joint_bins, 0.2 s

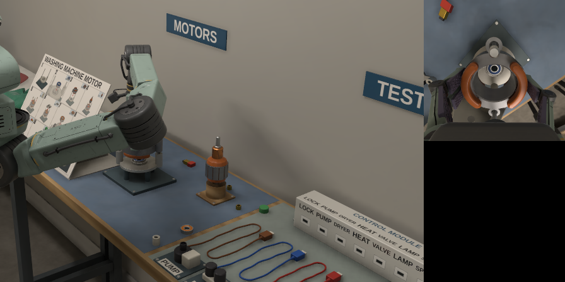R joints 56 109 -73 115 -65 97 -71, 633 42 122, 0 0 -100, -72 -70 1, 99. Torso joints 606. Base. Camera -238 -1306 791, 60 70 -38, 77 -64 4

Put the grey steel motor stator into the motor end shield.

129 128 125 129 126 125 127 190 127 128 128 128
